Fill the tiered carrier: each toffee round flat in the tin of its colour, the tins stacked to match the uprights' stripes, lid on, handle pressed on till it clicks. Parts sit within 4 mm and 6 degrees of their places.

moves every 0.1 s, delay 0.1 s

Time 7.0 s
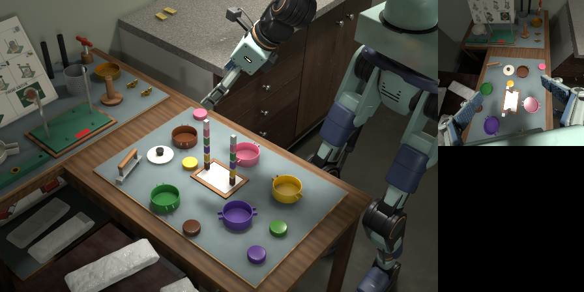C541 R500672500448582523535496594138e579546518

R461521515495479498500e479515498
R464517519496478499500e479516499
R468513521497478500500e480516499
R472509523498478501500e481517498
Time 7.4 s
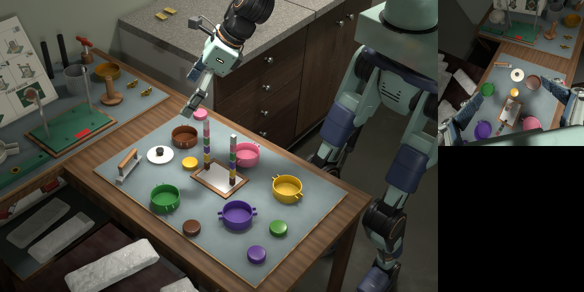C541 R481684507448585498501503600138e569553518

R476505524498477503500e481518499
R482503525498477503500e481517501
R488501525499478504500e482517502
R493499525499479504500e483517503
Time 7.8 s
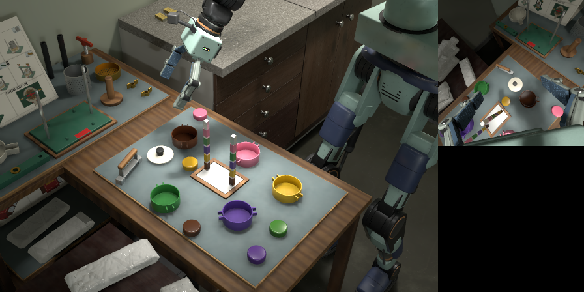C541 R470687518450584478467505594138e560560518

R497497525499480504500e484516504
R502495523499481503500e486515505
R505494522500482503500e487514505
R507494519500484503500e488514504
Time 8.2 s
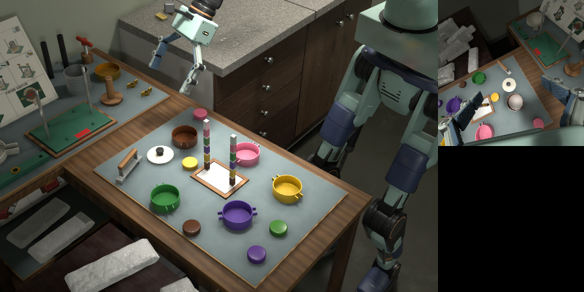C541 R468686527454581464442504581138e553567520

R508493517499485503500e489513505
R509493516499486502500e490512505
R509493514499488501500e491510505
R508494511499490501500e493509504
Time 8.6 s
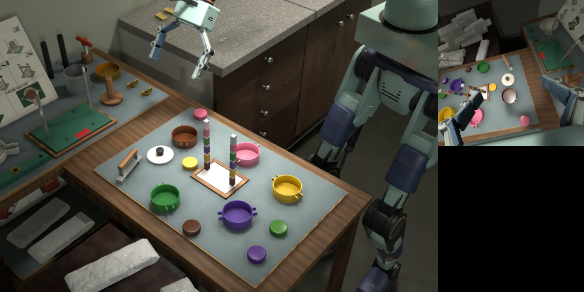C541 R472683537462579452422501563138e548573522

R507495509499492501500e495507503
R506496507499494501500e496505502
R505497504499496501500e497504501
R503498503
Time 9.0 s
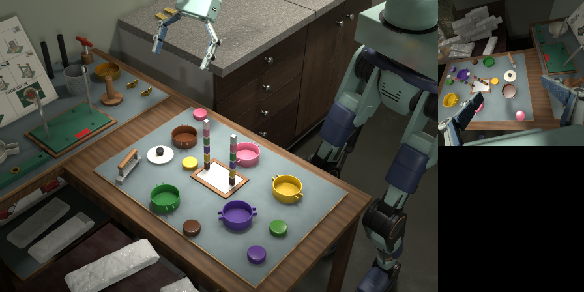C541 R475680541467578446415500552138e546576523

R501499501500499500500
hold
hold
R503504495
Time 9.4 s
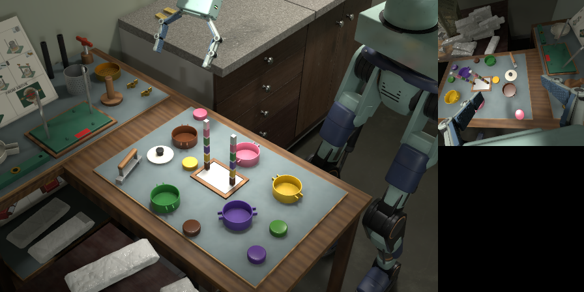C541 R476680542468577445413500550138e546576523

R507508490500500500472
R509512487
R509516487500501499460
R506526488500501499461
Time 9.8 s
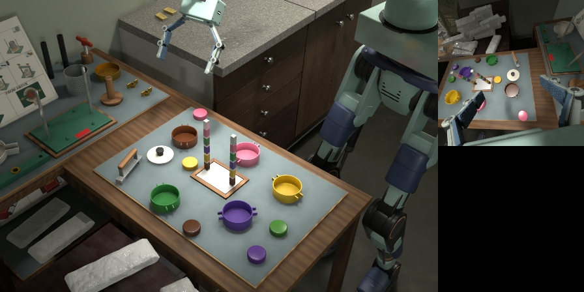C541 R479683538468577445413500550128e546577521

R502535489
R500545491e488530495
R499549491
R498547492
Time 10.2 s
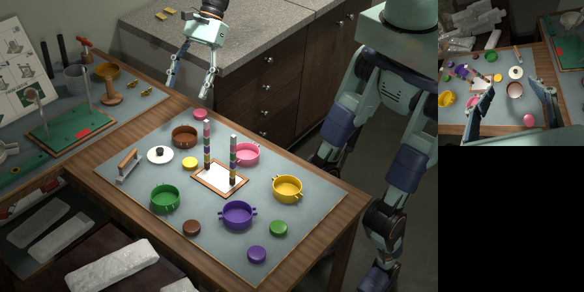C541 R480698533468577445414501551089e543585519

R497540495
R498528496
R499518497
R500510499
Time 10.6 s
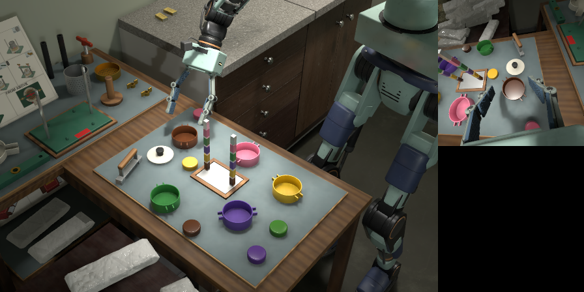C541 R480715530468577445414501551089e539598519

R499504500
R499501500
hold
hold
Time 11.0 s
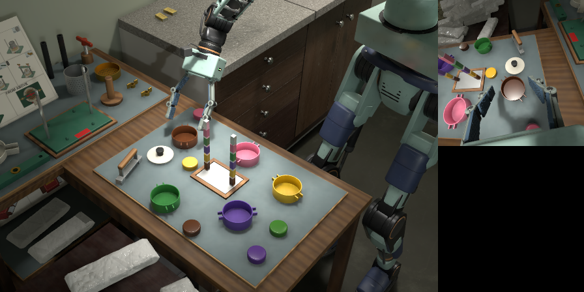C541 R479718530468577445414501551089e538600520

hold
R500506499
R499513498
R498520497
R498524496
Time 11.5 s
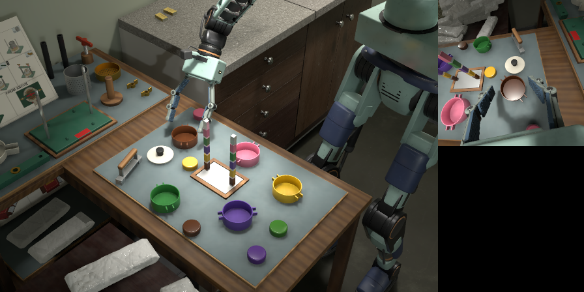C541 R479721530468577445414501551089e538602520

R498519497
R499512498500500500478
R500506499
hold
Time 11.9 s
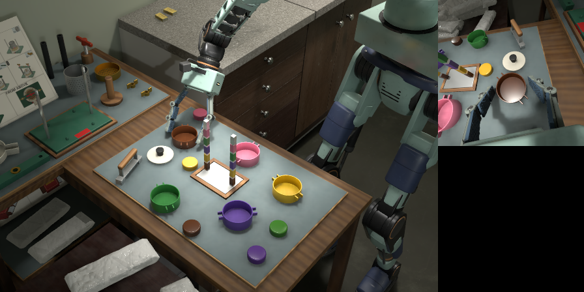C541 R478729528468577445414501551089e536608521

hold
R500500500
hold
R500500500500500500496
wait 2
R500493500
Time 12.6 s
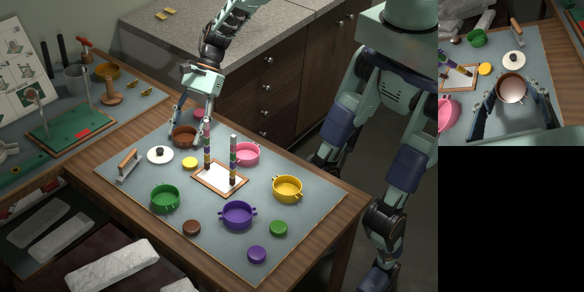C541 R478730528468577445414501551070e536608521

R501484500
R506472497500497500500e506480493
R513463494500493499500e509474490
R519458491500488499500
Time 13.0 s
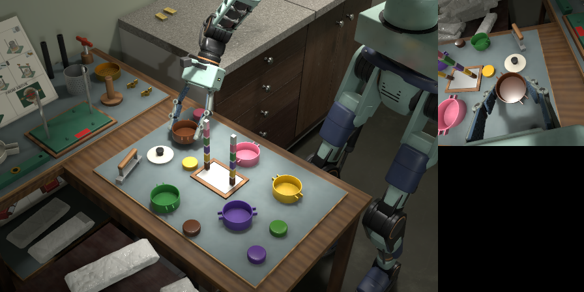C541 R480723528469577445413501550070e538603519

R525456489500485500500
R529457487500483500500
R530458485499481499500
R527462482499481499500
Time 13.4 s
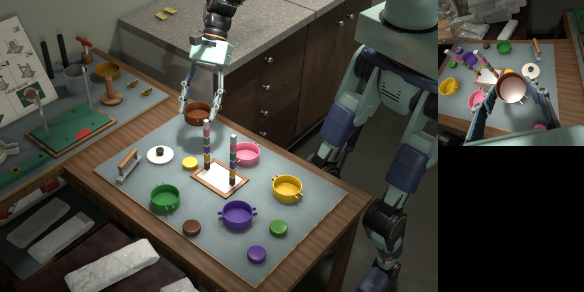C541 R489704523480578440405500531070e544589515

R524465478500481499500
R519469471500481499500e517484486
R513474466500481499500
R507480460499481499500
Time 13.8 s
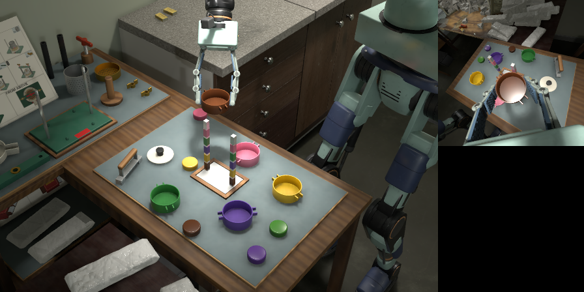C541 R500688514498578437400500504070e551578510

R502485458499482500500
R500495463499486500500
R500504471499490500500
R499509483499494500500
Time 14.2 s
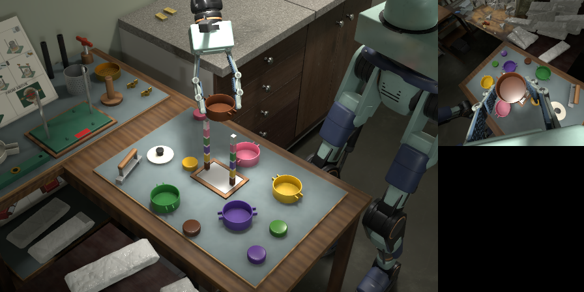C541 R502682496515578439403501477070e555578505

R499509494
R500506499500500501500
R500502500
hold
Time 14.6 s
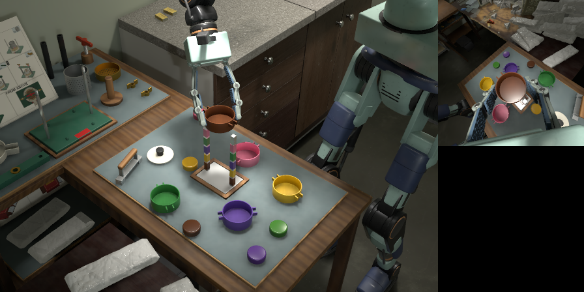C541 R501685492519577439404501472070e554581504

R500500500
hold
R500500500
R500501500
R499506500e498507497
R499513500
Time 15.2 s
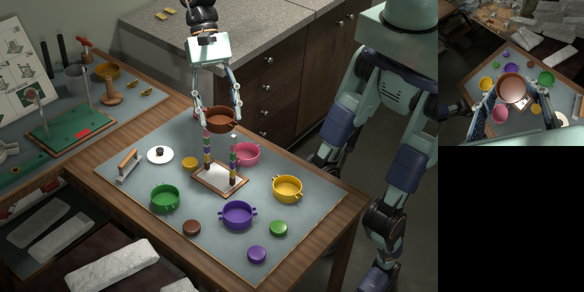C541 R501686492518577439404501472070e554581503

R500518499
R500521500
R500524501
R500527500
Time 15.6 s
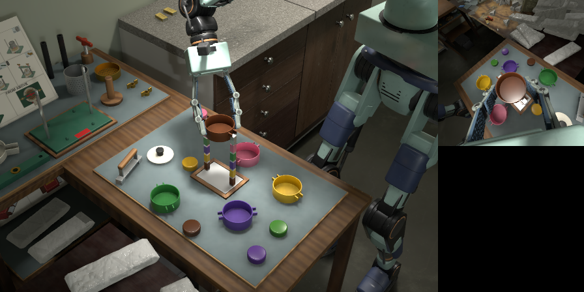C541 R501693492518577439404501472070e552586503

R500536500
R500544500
R499546500e489534501
R500544501e491534501
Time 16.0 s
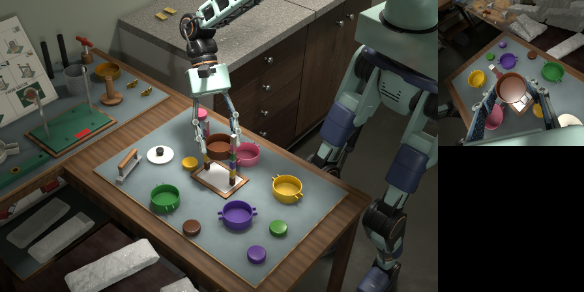C541 R501709491519577439404501472070e547596503

R500536500
R500526500
R500517500
R500512500500500500510
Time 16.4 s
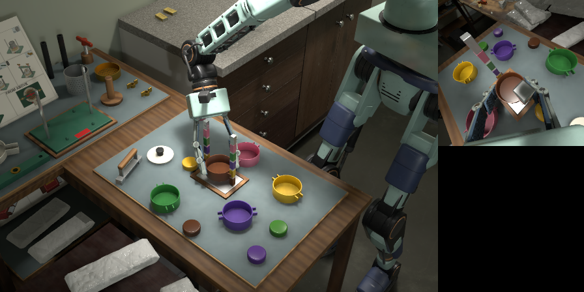C541 R501724491518577439404501472070e544608504

hold
R500501500
hold
R500500500
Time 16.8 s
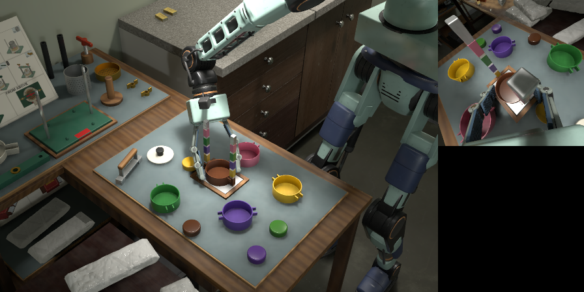C541 R501728492518577439404501472080e543611505

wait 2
R499495505
R497488510
R494479515500501500500
R492470518500502500500
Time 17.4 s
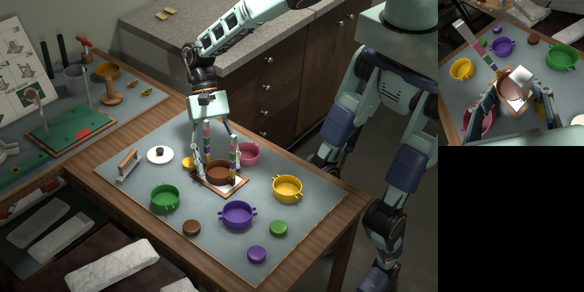C541 R501725494518577439404501472080e543609506

R488460513499506500500
R485456503498511499500e507469501
R484456492498514499500e511469496
R484457482498516499500
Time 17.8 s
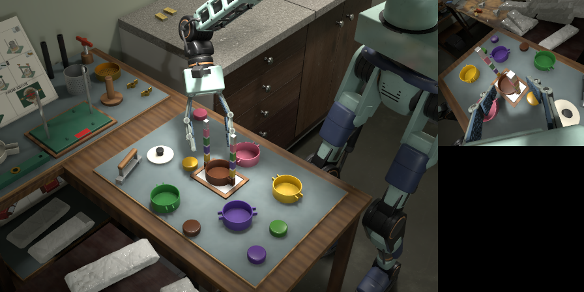C541 R496709499512576437402501482080e544598508

R483460477498518500500
R484464475497518500494
R486469474497517500500
R487473474497517501500
